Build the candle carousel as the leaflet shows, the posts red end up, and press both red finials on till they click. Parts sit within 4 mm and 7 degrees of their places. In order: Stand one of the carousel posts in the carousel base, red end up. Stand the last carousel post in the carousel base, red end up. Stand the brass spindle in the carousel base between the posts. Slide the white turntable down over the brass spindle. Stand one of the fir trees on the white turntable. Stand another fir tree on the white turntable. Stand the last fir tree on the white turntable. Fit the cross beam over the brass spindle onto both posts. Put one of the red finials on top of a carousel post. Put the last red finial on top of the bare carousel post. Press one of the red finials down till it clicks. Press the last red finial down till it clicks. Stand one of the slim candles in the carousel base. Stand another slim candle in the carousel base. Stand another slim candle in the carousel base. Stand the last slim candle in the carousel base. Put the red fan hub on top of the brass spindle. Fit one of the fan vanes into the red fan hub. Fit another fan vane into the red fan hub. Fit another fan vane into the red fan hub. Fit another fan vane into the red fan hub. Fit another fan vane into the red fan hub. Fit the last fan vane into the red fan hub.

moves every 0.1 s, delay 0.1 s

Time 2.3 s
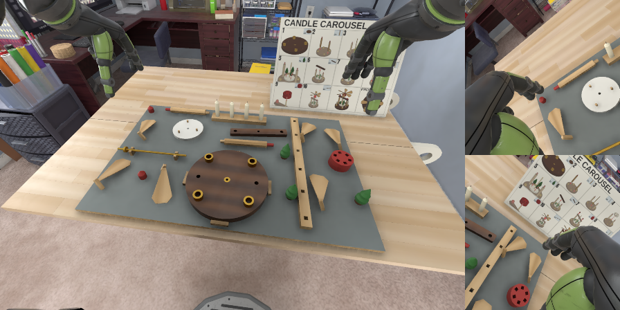C547 R555539333500600501511499599096t515488623i521606624m504606625r487607622l472604602e616522276 L443547355500600499489499401096t515512623i524395624m506394625r490460568l478461562e386539294 E506548

Ri501500500r500489501l500498501 Ll501500499
Ri502500500m501500500r500458494l502476507
Rm502500500r502436467l506446496
Rm502500500r503448447l507438468
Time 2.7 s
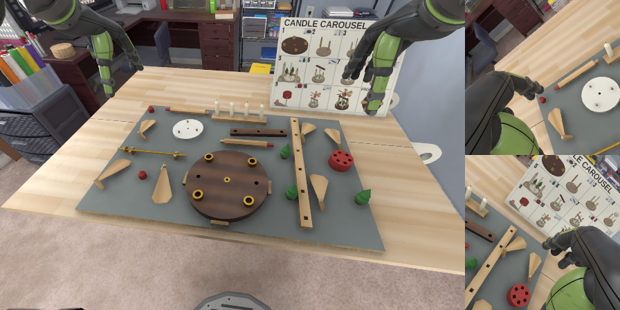C547 R555539333500600501511499599096t515488623i522605624m504606625r487578620l473590608e616522276 L443547355500600499489499401096t515512623i524395624m506394625r490460566l479461560e386539294 E506548

Ri501500500r502475456l504461454
Rl502488462
Rl500500484
Rr500501495l501500495
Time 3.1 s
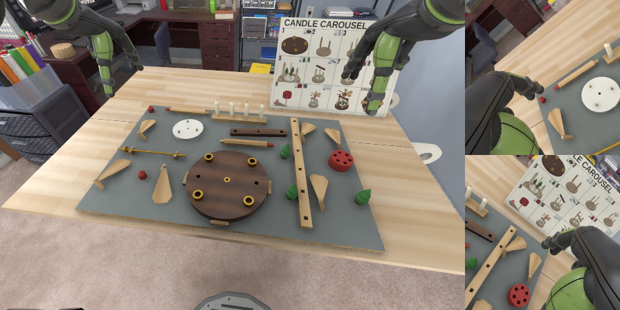C547 R555539333500600501511499599096t515488623i524605624m506606625r490539571l478539563e616522276 L443547355500600499489499401096t515512623i524395624m506394625r490460566l479461560e386539294 E506548

B497504499
B490516498
Rl500501499 B481528496
B476536494
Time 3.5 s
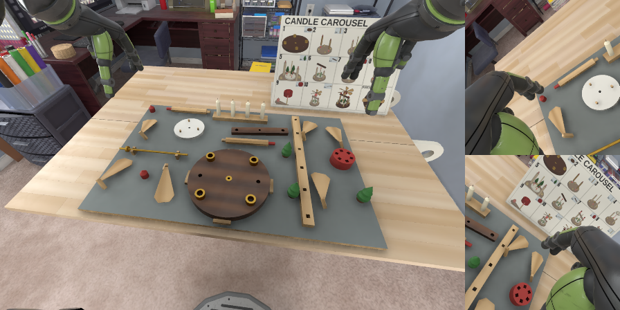C547 R555540332499600500511500599096t515488623i524605624m506606625r490540567l479538560e615522276 L442547354499600499489499401096t515512623i524395624m506394625r490460566l479461560e385539293 E506548

B476536495
B481529496
R506502503 B490515498
hold
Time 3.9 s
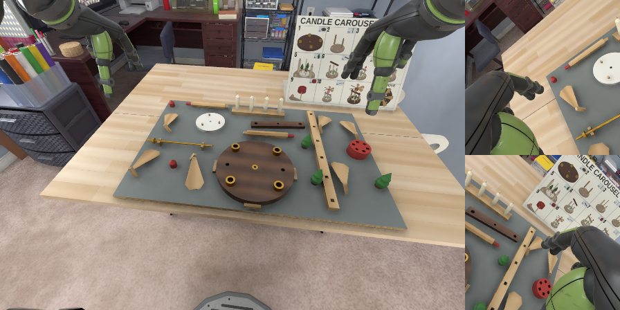C547 R556538333501600501511499599096t515488623i524605624m506606625r490540566l479539560e620522278 L443547355501600500489500401096t515512623i524395624m506394625r490460566l479461560e390539296 E507548

hold
hold
hold
hold
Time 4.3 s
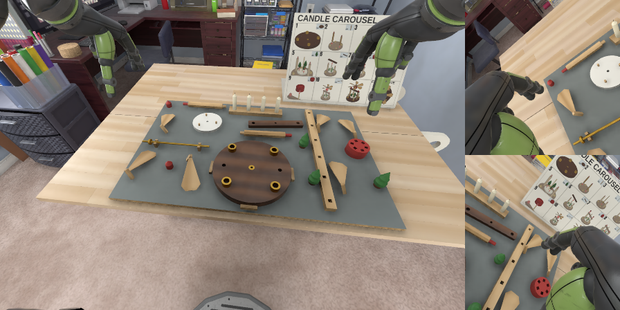C547 R555540333499600500511500599096t515488623i524605624m506606625r490540566l479539560e615523275 L443547355499600499488499401096t515512623i524395624m506394625r490460566l479461560e385539294 E506548

hold
hold
L503499500
hold
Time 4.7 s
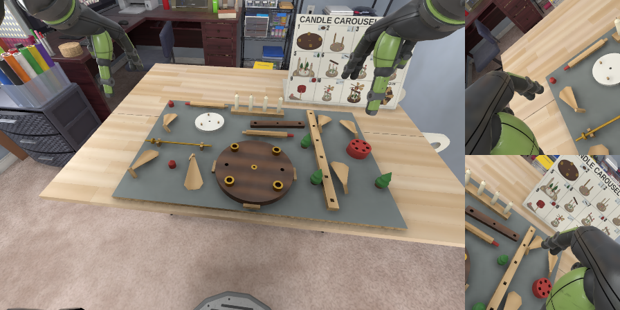C547 R555539333500600501511499599096t515488623i524605624m506606625r490540566l479539560e617522276 L443547355500600499489499401096t515512623i524395624m506394625r490460566l479461560e387539294 E506548

hold
R500495498e500497500 L499495498e500497500
R499487498e500489500 L499487498e500489500
R500480498e500482500 L500480499e500482500
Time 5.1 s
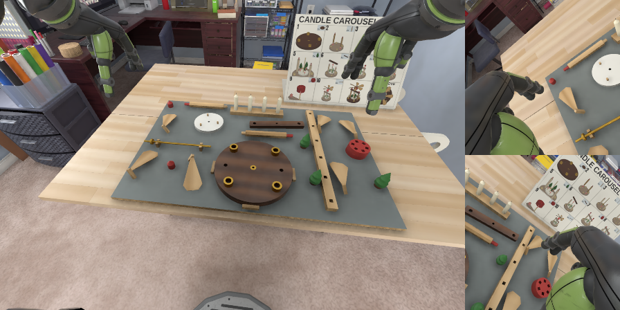C547 R555539333500600501511499599096t515488623i524605624m506606625r490540566l479539560e616523276 L442547354500600499489499401096t515512623i524395624m506394625r490460566l479461560e386540294 E506548

R501478499e500479501 L501478499e501479501
R501480499e500480500 L501479499e500480500
R500485499e500485500 L501485499e499485500
L500493498
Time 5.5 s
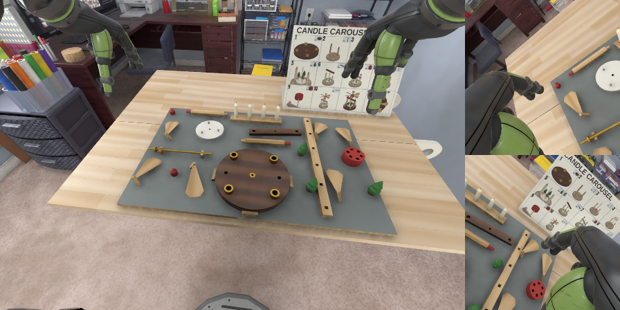C547 R555539333500600501511499599096t515488623i524605624m506606625r490540566l479539560e616523276 L443546355500600499489499401096t515512623i524395624m506394625r490460566l479461560e387540294 E506548

hold
hold
hold
hold
E498498
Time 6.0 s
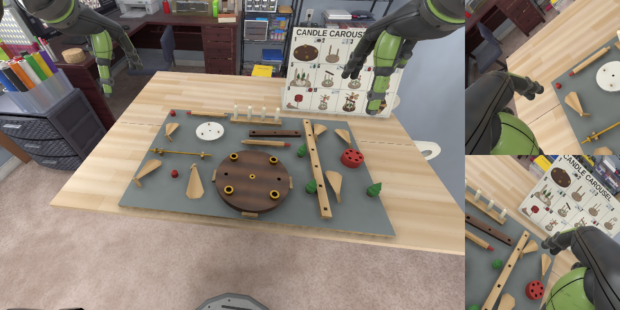C547 R555539333500600501511499599096t515488623i524605624m506606625r490540566l479539560e616522276 L443546354500600499489499401096t515512623i524395624m506394625r490460566l479461560e386539294 E506548

E488489
E475478
E472475
hold
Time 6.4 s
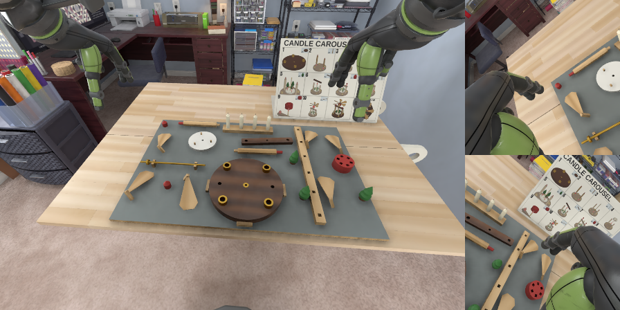C544 R549540335500600501505499600096t515488623i524605624m506606625r490540566l479539560e613523282 L435547350500600499495499400096t515512623i524395624m506394625r490460566l479461560e383540286 E503544

hold
hold
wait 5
R500500498500500501500
R497501497498500503500
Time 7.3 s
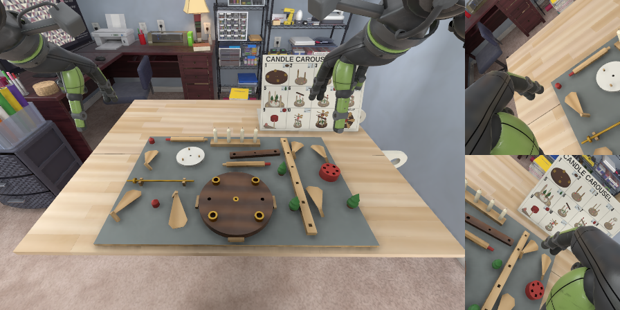C541 R544541337500600501500499600096t515488623i524605624m506606625r490540566l479539560e611524287 L429548346500600499500499400096t515512623i524395624m506394625r490460566l479461560e380541279 E500542

R494503496497499505500
R491504495496499506500e501501500
R489505493494499509500e502501499
R486506491492499511500e502503500
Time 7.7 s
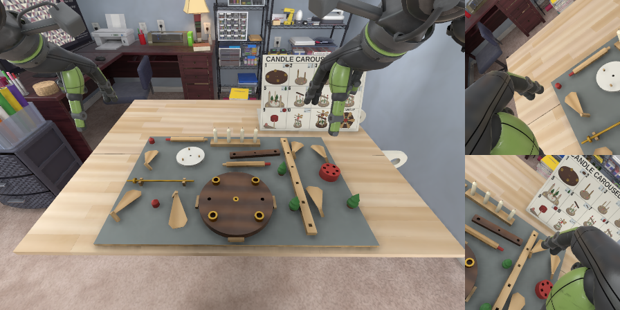C541 R541543335493600496499504600096t515488623i524605624m506606625r490540566l479539560e611525287 L429548346500600499500499400096t515512623i524395624m506394625r490460566l479461560e380541279 E500542

R484507489490499513500e501505501
R481505487489499516500e502506500
R478503486487500518500e503507500
R477501484485501519500e503507500
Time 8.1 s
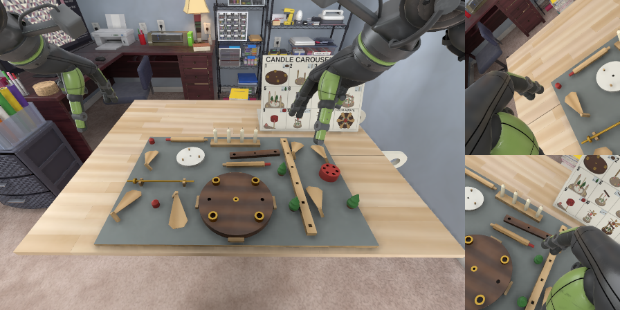C541 R533546330474595482495518598096t515488623i524605624m506606625r490540566l479539560e612527287 L429549346500600499500499400096t515512623i524395624m506394625r490460566l479461560e380541279 E500542

R476498483482502521500e503507500
R475494482480504523500e504508499
R475489483478505525500e504509499
R476483484476506526500e504510499
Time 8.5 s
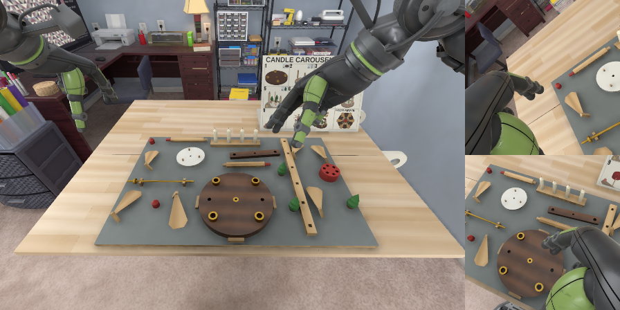C541 R521545322446574460489541591096t515488623i524605624m506606625r490540566l479539560e613530287 L429549346500600499500499400096t515512623i524395624m506394625r490460566l479461560e380541279 E500542

R478476487473507527500e504510499
R481471491471509528500e505511498
R485467497468511529500e505510497
R491463504465511529500e504511498
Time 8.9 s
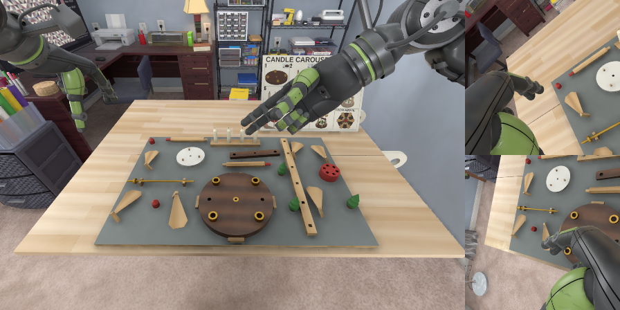C541 R510533316420526446475567570096t515488623i524605624m506606625r490540566l479539560e615534286 L429549346500600499500499400096t515512623i524395624m506394625r490460566l479461560e380541279 E500542

R497461513463512529500e504511498
R503461522460513528500e504511498
R508465529459513528500e504512498
R511472533459513527500e504510497
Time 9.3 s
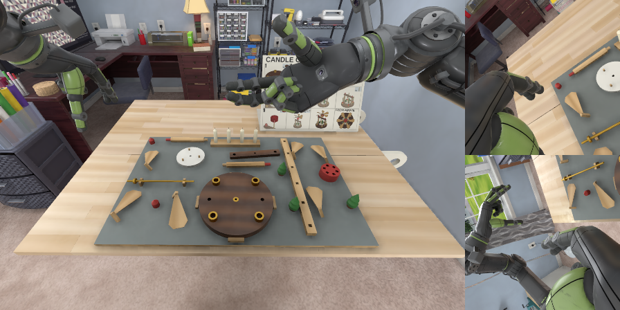C541 R507514323414463466452582532096t515488623i524605624m506606625r490540566l479539560e617538285 L429549346500600499500499400096t515512623i524395624m506394625r490460566l479461560e380541279 E500542

R513482536459513525500e503507497
R514492539459513523500e503506497
R515504542458514521500e502505498
R520515545457515520500e502505498
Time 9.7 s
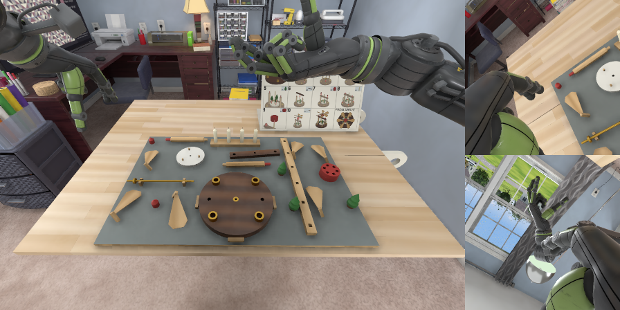C541 R513504341434428518426567495096t515488623i524605624m506606625r490540566l479539560e618541283 L429548345500600499500499400096t515512623i524395624m506394625r490460566l479461560e380541279 E500542

R529521547456516520500
R542523548456517521500
R554523545457518523500
R558527539458518524500
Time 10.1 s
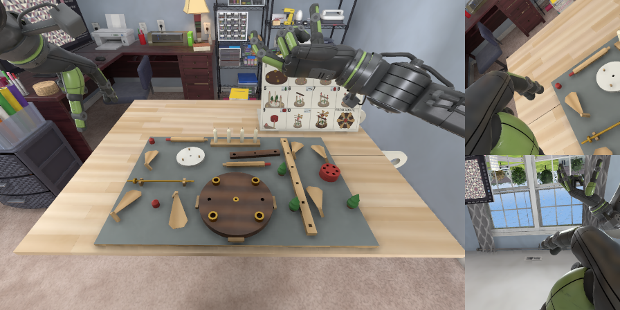C541 R527513365466445576407532482096t515488623i524605624m506606625r490540566l479539560e620544281 L429549346500600499500499400096t515512623i524395624m506394625r490460566l479461560e380541279 E500542

R556532530459516524500e507509490
R552538521460515524500e507509489
R547543511459513525500e507510489
R540543502461511525500e505508489
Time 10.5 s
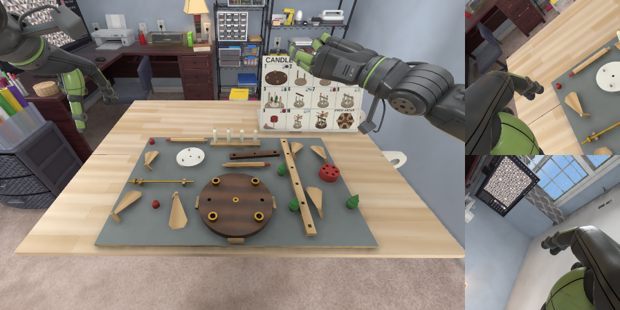C541 R552530381499498600401489499096t515488623i524605624m506606625r490540566l479539560e624547276 L429549345500600499500499400096t515512623i524395624m506394625r490460566l479461560e380541279 E500542

R532540494463509523500e506505489
R525537487465507522500e505505490 L500499499
R519533482466506522500e505505490
R514528478468505521500
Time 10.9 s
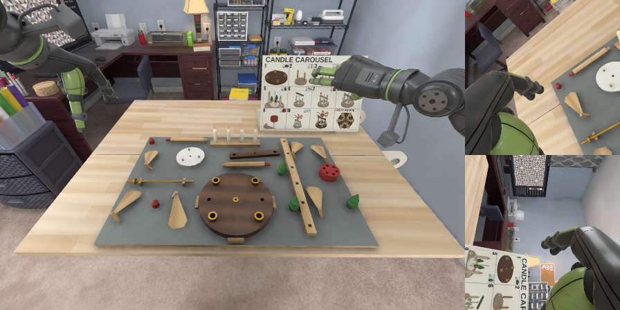C541 R567551379503554584411462527096t515488623i524605624m506606625r490540566l479539560e627550271 L429549346500600499500499400096t515512623i524395624m506394625r490460566l479461560e380541279 E500542

R509522475471503520500
R506516473473502519500
R503511472474500518500
R501506473477499517500
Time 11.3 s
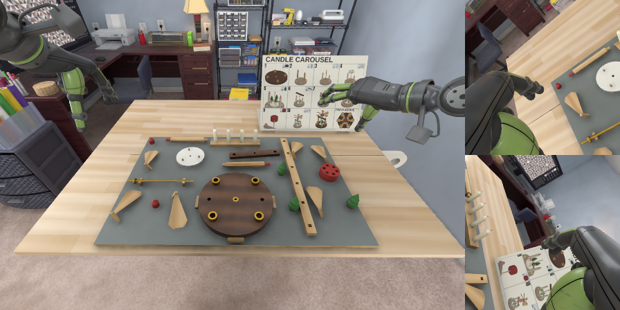C541 R571563367484584551426455551096t515488623i524605624m506606625r490540566l479539560e629551266 L429549346500600499500499400096t515512623i524395624m506394625r490460566l479461560e380541279 E500542

R500503474479499515500
R500500476482499513500
R499497478484498512500
R499496479486497511500
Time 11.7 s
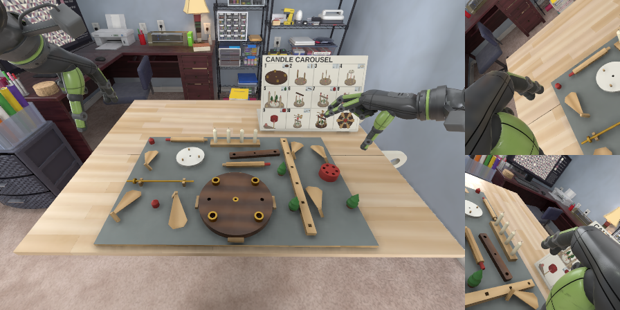C541 R571565355463590522436458564096t515488623i524605624m506606625r490540566l479539560e630552262 L429549346500600499500499400096t515512623i524395624m506394625r490460566l479461560e380541279 E500542

R499495482488498510500
R500494485490498508500
R500494487492498507500
R499495490494499505500
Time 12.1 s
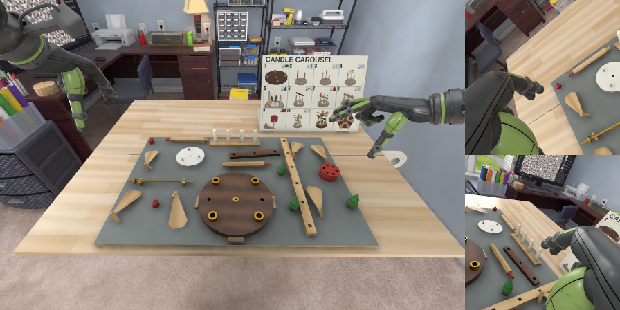C541 R570564347449586503439462569096t515488623i524605624m506606625r490540566l479539560e631552260 L429549346500600499500499400096t515512623i524395624m506394625r490460566l479461560e380541279 E500542

R499496493496499503500
R499497496
hold
hold
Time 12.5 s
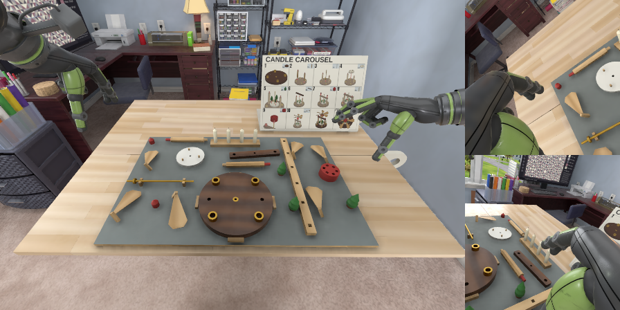C541 R570562344445583497440463571096t515488623i524605624m506606625r490540566l479539560e631552260 L429549346500600499500499400096t515512623i524395624m506394625r490460566l479461560e380541279 E500542

hold
hold
R499499498
R499498498
R499498498
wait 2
Lt500499500i500501500m500501500
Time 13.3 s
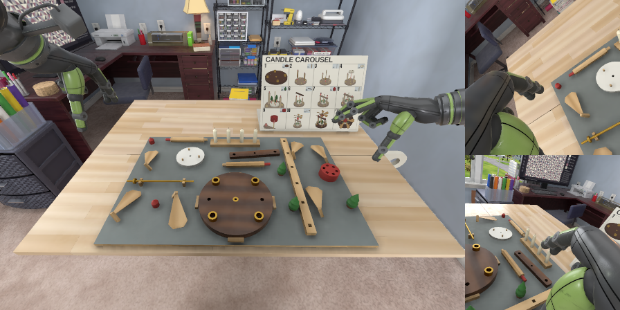C541 R570562343445583497440463571096t515488623i524605624m506606625r490540566l479539560e631552259 L429549346500600499500499400096t515512623i524395624m506394625r490460566l479461560e380541279 E500542

L500501498501503498500t500495501i500507501m500505500
L500503497502506495500t500490501i500513501m500511500
L500506497503510493500t500485501i500514501m500512500
L500507497504512491500t500487500i500512500m500512500
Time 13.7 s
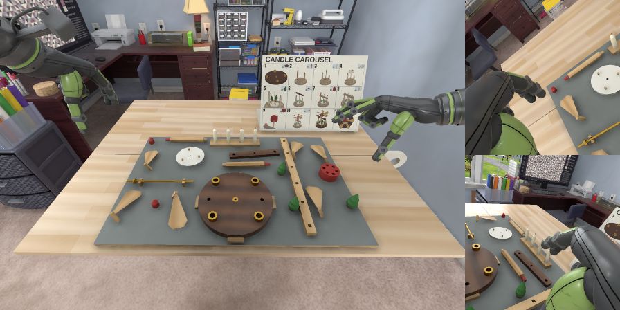C541 R570562343445583497440463571096t515488623i524605624m506606625r490540566l479539560e631552259 L430550345505600501493501400087t515505624i524405626m506401625r490460566l479461560e378542277 E500542

L500508496504513490500t500488500i500511500m500512500
L501508496504514490500t500487500i500511500m500512500
L501508496504514490500t500486500i500511500m500512500
L501508497504513489500t500488500i500511500m500512500
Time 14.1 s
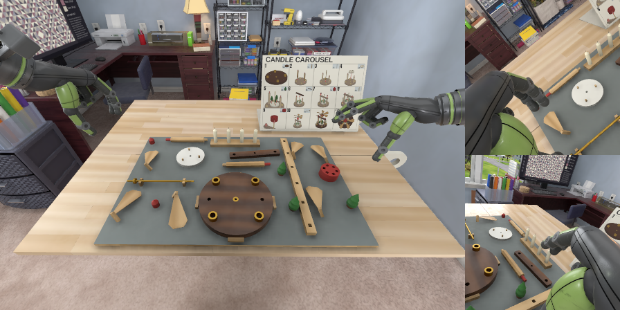C541 R570562343445583497440463571096t515488623i524605624m506606625r490540566l479539560e631552259 L431554344520598504473509404056t515488624i524419626m506416625r490460566l479461560e374548269 E500542

L501508497504513489500t500496500i500505500m500505500
L501508497504514490500t500498500i500504500m500505500
L501509497504514490500t500502500m500501500
L501509497504513489500t500492499i499506499m500505499r500500499l500500499
